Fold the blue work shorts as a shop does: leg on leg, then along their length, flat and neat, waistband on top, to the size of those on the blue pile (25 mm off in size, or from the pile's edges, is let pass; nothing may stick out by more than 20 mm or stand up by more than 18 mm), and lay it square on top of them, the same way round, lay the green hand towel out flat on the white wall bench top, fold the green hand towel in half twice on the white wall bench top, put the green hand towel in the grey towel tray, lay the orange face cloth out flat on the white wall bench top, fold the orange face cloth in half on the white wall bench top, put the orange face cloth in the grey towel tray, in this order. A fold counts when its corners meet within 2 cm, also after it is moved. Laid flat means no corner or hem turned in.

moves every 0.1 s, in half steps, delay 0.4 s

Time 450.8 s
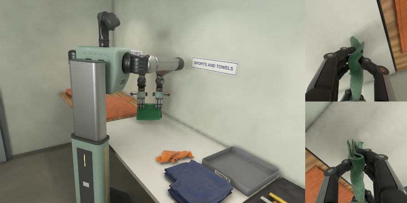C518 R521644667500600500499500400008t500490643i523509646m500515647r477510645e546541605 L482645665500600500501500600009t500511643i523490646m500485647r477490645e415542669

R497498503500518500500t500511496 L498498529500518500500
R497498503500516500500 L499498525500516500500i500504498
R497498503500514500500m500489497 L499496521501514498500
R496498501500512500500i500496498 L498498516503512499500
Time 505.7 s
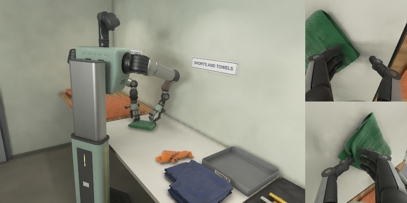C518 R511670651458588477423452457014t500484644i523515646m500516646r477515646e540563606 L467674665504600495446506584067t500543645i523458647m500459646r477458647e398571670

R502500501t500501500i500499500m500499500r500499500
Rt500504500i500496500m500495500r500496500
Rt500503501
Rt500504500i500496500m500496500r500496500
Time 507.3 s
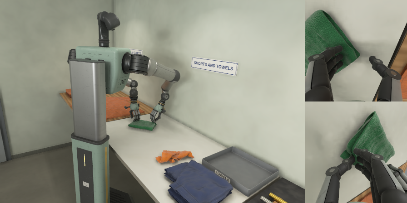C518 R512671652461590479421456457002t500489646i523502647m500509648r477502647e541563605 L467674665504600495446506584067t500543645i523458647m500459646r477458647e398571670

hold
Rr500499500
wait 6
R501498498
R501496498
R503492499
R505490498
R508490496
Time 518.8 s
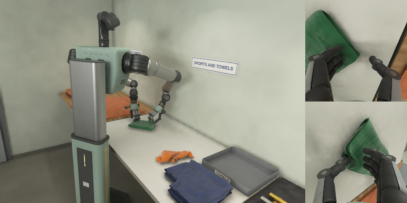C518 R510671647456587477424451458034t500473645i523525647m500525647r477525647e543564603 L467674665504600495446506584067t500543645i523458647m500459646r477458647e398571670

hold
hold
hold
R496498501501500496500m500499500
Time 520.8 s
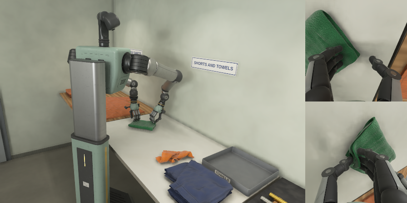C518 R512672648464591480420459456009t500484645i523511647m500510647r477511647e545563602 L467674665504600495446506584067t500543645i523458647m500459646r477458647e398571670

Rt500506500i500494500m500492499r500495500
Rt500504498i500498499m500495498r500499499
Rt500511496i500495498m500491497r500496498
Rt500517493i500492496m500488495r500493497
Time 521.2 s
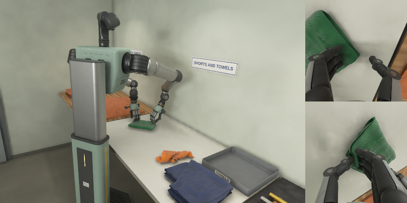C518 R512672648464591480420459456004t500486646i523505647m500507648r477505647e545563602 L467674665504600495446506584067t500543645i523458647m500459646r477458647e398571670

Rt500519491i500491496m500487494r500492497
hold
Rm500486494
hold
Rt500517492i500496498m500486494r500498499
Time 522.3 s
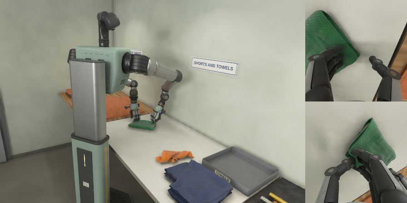C518 R512672648464591480420459456002t500488646i523499645m500508648r477498644e545563602 L467674665504600495446506584067t500543645i523458647m500459646r477458647e398571670

R496490499t500496500i500503500m500503500
R496488499t500499500
R494488498t500501500i500499500m500499500
R494490498
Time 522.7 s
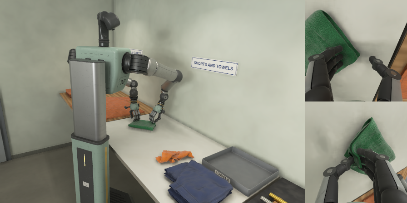C518 R511671648465591480420459456011t500485645i523513646m500514646r477512646e545563601 L467674665504600495446506584067t500543645i523458647m500459646r477458647e398571670

R496492499m500499500
R496492499
hold
hold
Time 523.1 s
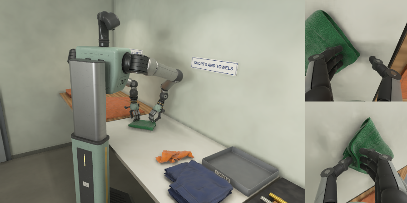C518 R511669648465591480420459456018t500481645i523517646m500517646r477516647e545562601 L467674665504600495446506584067t500543645i523458647m500459646r477458647e398571670

hold
R500498500500502500500
R500496500
R499496502
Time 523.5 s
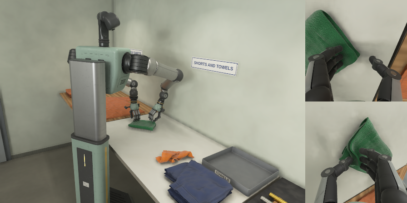C518 R510668648465591480420459456016t500482645i523516646m500516646r477516647e546561601 L467674665504600495446506584067t500543645i523458647m500459646r477458647e398571670

R499496504
R497494503
R496494501
R494494500
R493494502
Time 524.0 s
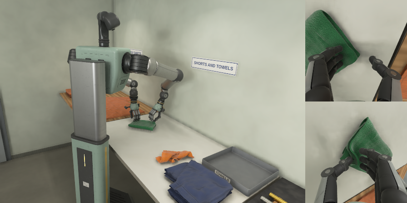C518 R511668649464591480420459456016t500482645i523516646m500516646r477516647e546561601 L467674665504600495446506584067t500543645i523458647m500459646r477458647e398571670

R493494502
R494494500
R492496497
R491496497
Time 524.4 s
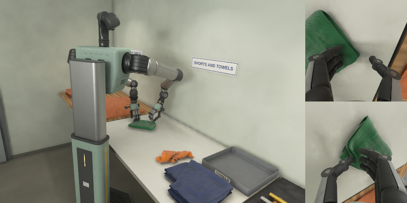C518 R510667649464591480420459456016t500482645i523516646m500516646r477516647e545561601 L467674665504600495446506584067t500543645i523458647m500459646r477458647e398571670

hold
hold
Rt500501500i500499500m500499500r500498500
Rm500501500r500499500
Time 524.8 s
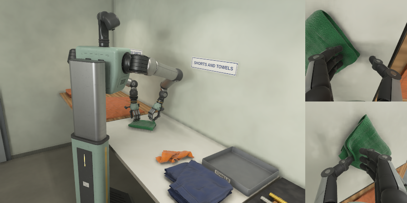C518 R509667650464591480420459456016t500482645i523516646m500516646r477516647e545561602 L467674665504600495446506584067t500543645i523458647m500459646r477458647e398571670

R498500499t500504499i500498499m500499500r500498499
Rt500502500i500498500m500498500r500499500
Ri500499500m500499500r500499500
Rt500504498i500498499m500498499r500497499
Rt500502500i500498500m500498500r500498500
R499498497t500500501i500500501m500501500r500499500
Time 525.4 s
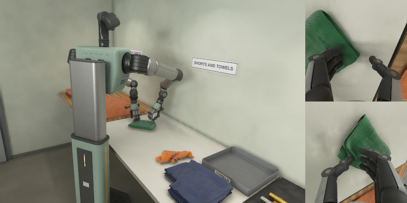C518 R508667650464591480420459456015t500483645i523516646m500516646r477514646e545561602 L467674665504600495446506584067t500543645i523458647m500459646r477458647e398571670

R500500500t500502500i500499500m500499500r500499500
R502500501t500501501i500499501m500499501
R502500501t500504500i500495500m500496500r500496500
hold
Rt500504500i500494499m500495500r500496500
Rt500504500i500495500m500496500r500496500
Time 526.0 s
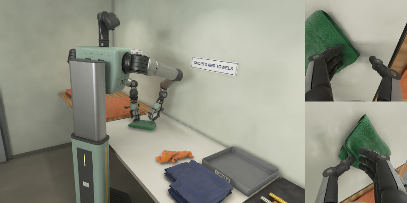C518 R509667650464591480420459456011t500486644i523514647m500514646r477512646e545561602 L467674665504600495446506584067t500543645i523458647m500459646r477458647e398571670

Rt500504500i500495500m500496500r500496500
Rt500505500i500496500m500495500r500496500
Rt500506500i500495500m500494500r500496500
Rt500506499i500495500m500493499r500496500
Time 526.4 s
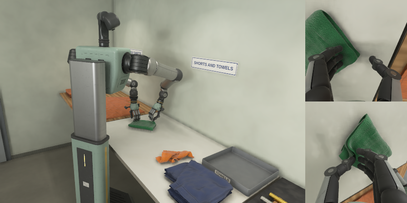C518 R509667650464591480420459456004t500489645i523509647m500511646r477509646e545561602 L467674665504600495446506584067t500543645i523458647m500459646r477458647e398571670

Rt500503499i500498500m500497499r500498500
Rt500508496i500498499m500494497r500498499
Rt500512494i500497498m500491496r500497498
Rt500514493i500496497m500490496r500496498
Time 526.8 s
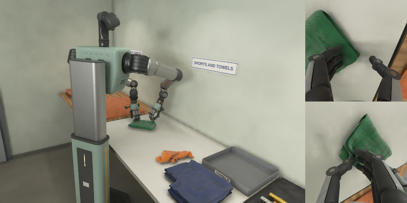C518 R509667650464591480420459456001t500490647i523503647m500509648r477504646e545561602 L467674665504600495446506584067t500543645i523458647m500459646r477458647e398571670

hold
Rt500513494i500498499
hold
hold
R499494497499500502500
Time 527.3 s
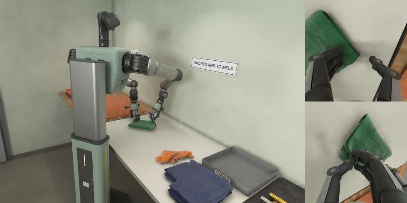C518 R509667650464591480420459456000t500492646i523499645m500510648r477500645e545561602 L467674665504600495446506584067t500543645i523458647m500459646r477458647e398571670

R499490497
R498486499498500506500
R494482498497500508500
R493482495497498509500
R494484494494496511500
R491488490492492510500
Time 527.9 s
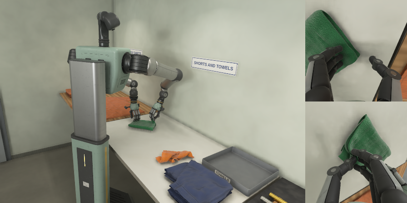C518 R509666650463591480420458457000t500493645i523498644m500510648r477498644e545561602 L467674665504600495446506584067t500543645i523458647m500459646r477458647e398571670

R487492489492490510500
R488494487495490509500e481496523
R488496487495488509500e477492523
R491500484495488507500e477494528
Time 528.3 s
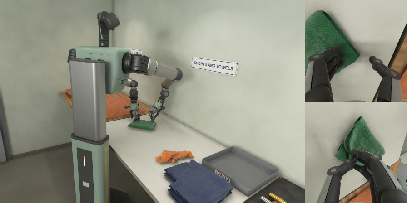C518 R509663649457587477424451457000t500493645i523498644m500510648r477498644e544560603 L467674665504600495446506584067t500543645i523458647m500459646r477458647e398571670

R492502487496488505500
R495506485496488505500
R494508487497490503500
R495508490497494501500
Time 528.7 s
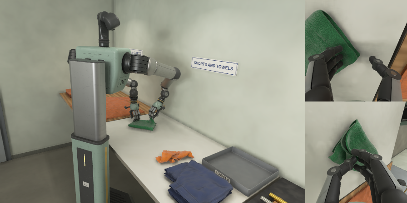C518 R506662647454583469432444453000t500493645i523498644m500511648r477498644e541559607 L467674665504600495446506584067t500543645i523458647m500459646r477458647e398571670

R496504492499496502500
R498502495
hold
hold
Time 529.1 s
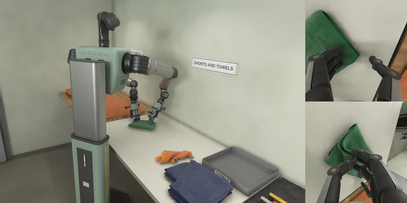C518 R505664644453580463438440449000t500494645i523498644m500511648r477498644e537559611 L467674665504600495446506584067t500543645i523458647m500459646r477458647e398571670

hold
R497496497
R497494497
R499490497501498498500
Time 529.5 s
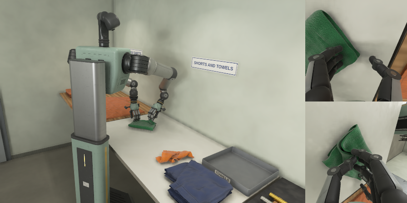C518 R505665644453580461439440448000t500494645i523498644m500511648r477498644e536560611 L467674665504600495446506584067t500543645i523458647m500459646r477458647e398571670

R499486497
R499484497501498498500
R499482497501498496500
R499482497501496496500
R501482498503496497500
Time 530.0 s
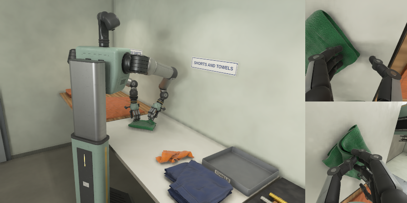C518 R505663643454580461439440448000t500494645i523498644m500511648r477498644e537559611 L467674665504600495446506584067t500543645i523458647m500459646r477458647e398571670

R501486498503496497500
R502490501e494484511
R503494503501496496500e488482515
R503496503501496496500e487488512
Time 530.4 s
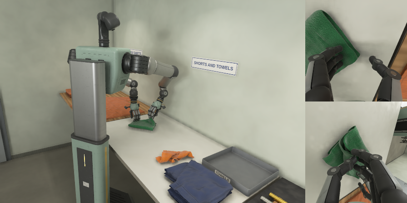C518 R506660644457582461439442445000t500494645i523498644m500511648r477498644e539556610 L467674665504600495446506584067t500543645i523458647m500459646r477458647e398571670

R505496504503496497500
R509498505503496497500
R511498506503496497500
R512498509503496497500
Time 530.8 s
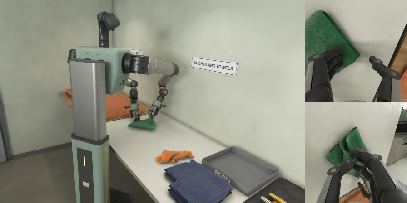C518 R507658644460583461440444443000t500494645i523498644m500511648r477498644e539552611 L467674665504600495446506584067t500543645i523458647m500459646r477458647e398571670

R512500509
R510502508503498499500
R510506508
R508508507
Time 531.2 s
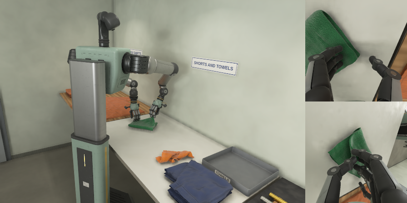C518 R510658646463585462440447440000t500494645i523498644m500511648r477498644e538551612 L467674665504600495446506584067t500543645i523458647m500459646r477458647e398571670

R506508506
R505508504
R502506501
R501502498
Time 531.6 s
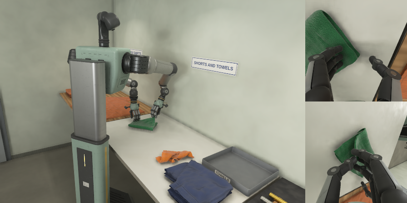C518 R512660648463585463441448439000t500494645i523498644m500511648r477498644e536552614 L467674665504600495446506584067t500543645i523458647m500459646r477458647e398571670

R499500497
hold
hold
hold
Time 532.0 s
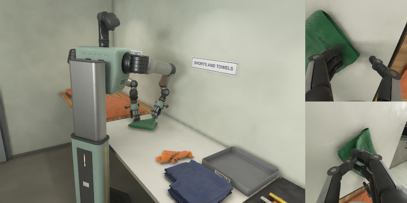C518 R513662649464585463441448439000t500494645i523498644m500511648r477498644e534554615 L467674665504600495446506584067t500543645i523458647m500459646r477458647e398571670

hold
R499500497501498498500
R499502497501496498500
R498508499501492498500
R500512500503490499500
R500516500503488497500
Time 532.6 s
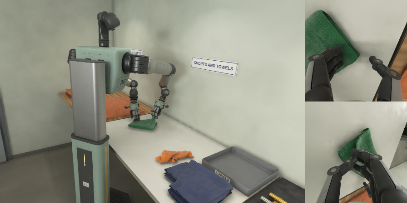C518 R514662649464586463441448438000t500494645i523498644m500511648r477498644e533554615 L467674665504600495446506584067t500543645i523458647m500459646r477458647e398571670

R501518498504486495500
R499518497504486495500
R497518497503486497500
R497518497503486497500
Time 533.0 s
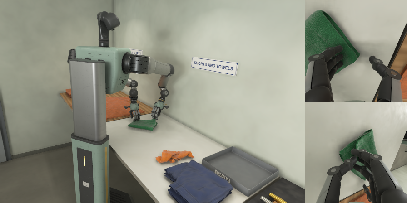C518 R514664650467586462444449434000t500494645i523498644m500511648r477498644e531555617 L467674665504600495446506584067t500543645i523458647m500459646r477458647e398571670

R497518497505486498500
R495518496505488498500
R496516494503488497500
R498510495503490499500
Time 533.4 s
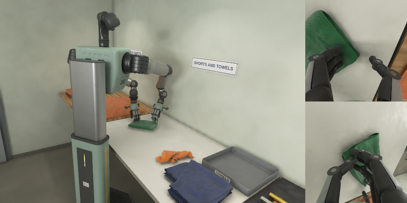C518 R514669650474588461450453428000t500494645i523498644m500511648r477498644e528556619 L467674665504600495446506584067t500543645i523458647m500459646r477458647e398571670

R497506497503496499500e493516502
Re494516500
hold
hold
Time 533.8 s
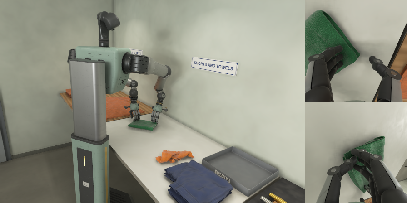C518 R514673649479590461457456421000t500494645i523498644m500511648r477498644e526558620 L467674665504600495446506584067t500543645i523458647m500459646r477458647e398571670

R499498497
hold
hold
R499498497500498500500
R501498498
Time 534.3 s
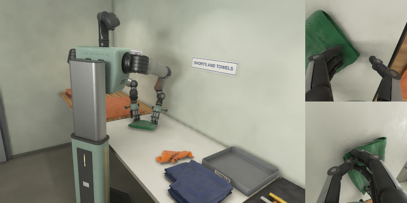C518 R514674650480590461457456421000t500494645i523498644m500511648r477498644e526560619 L467674665504600495446506584067t500543645i523458647m500459646r477458647e398571670

hold
hold
hold
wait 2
R501496496500506500500
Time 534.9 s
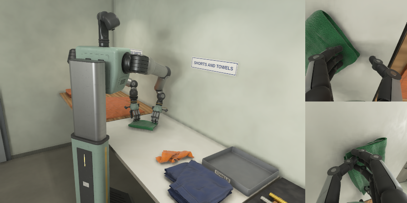C518 R514674650480590461458456421000t500494645i523498644m500511648r477498644e525560619 L467674665504600495446506584067t500543645i523458647m500459646r477458647e398571670

R505494493502512501500
R509494493502514501500
R511496493500514500500
R508496495500514500500
R506496496500512500500
hold
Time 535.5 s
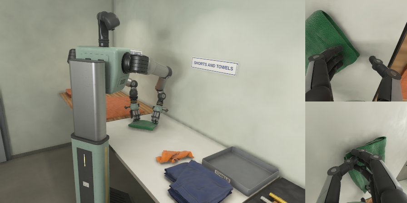C518 R515673649477590463453457423000t500494645i523498644m500511648r477498644e528559618 L467674665504600495446506584067t500543645i523458647m500459646r477458647e398571670

R499498497500502500500
R497500497500504500500t500506497i500503501m500491497r500503501
R498500495500508500500t500503499i500505502m500493498r500505502
R499498496500510500500t500496500i500511502m500498498r500510502
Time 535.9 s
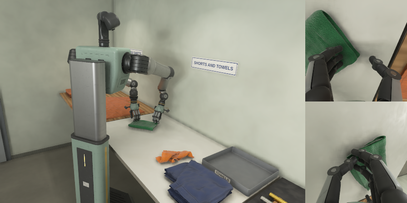C518 R517673649474590465446456428000t500494645i523498644m500511648r477498644e531559615 L467674665504600495446506584067t500543645i523458647m500459646r477458647e398571670

R501498498500510500500t500499500i500506502m500494498r500506502
R503496499500508500500t500495500i500507501m500497498r500507501
R502494501501508498500t500498499i500502500m500495497r500502500
R502494501501508498500t500494499i500505500m500499498r500504500
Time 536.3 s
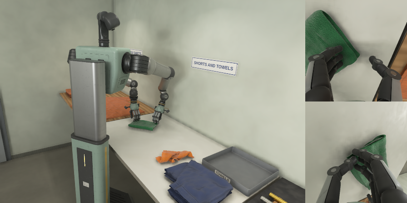C518 R517673649472590466443456431001t500493645i523502646m500511648r477503646e533560614 L467674665504600495446506584067t500543645i523458647m500459646r477458647e398571670

R504494501500508500500t500498499i500502500m500498498r500501500
R504494501500508500500t500495499i500505500m500502499r500504500
R504494501500508500500t500494500i500507500m500507500r500507500
R503494499499508502500t500492500i500510500m500511501r500510500
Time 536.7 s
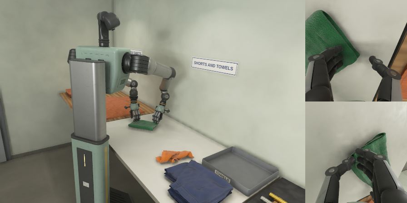C518 R518673649471590468439457434002t500489645i523508646m500509647r477508647e534560613 L467674665504600495446506584067t500543645i523458647m500459646r477458647e398571670

R500494500499510504500t500490500i500511500m500512501r500511500
R502492501496516505500t500492500i500509500m500510500r500509500
R504492501495522507500m500506500
R504494501495528509500
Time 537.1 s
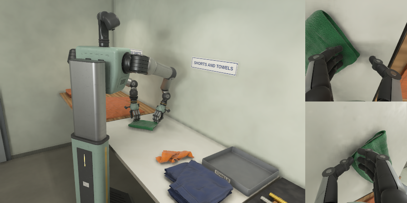C518 R519672650469590470435456438011t500484644i523514646m500512646r477513646e535560612 L467674665504600495446506584067t500543645i523458647m500459646r477458647e398571670

R503496499493528508500
R501500496495526509500
R502504494497526508500
R503510492498524506500
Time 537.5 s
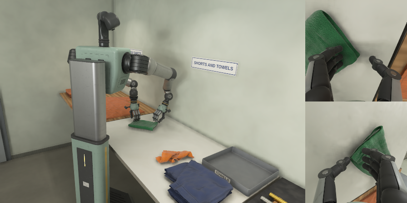C518 R520671651459587473428450451030t500475645i523524646m500523646r477523647e536562611 L467674665504600495446506584067t500543645i523458647m500459646r477458647e398571670

R501514492498520506500
R500516494499512504500
R498514495
hold
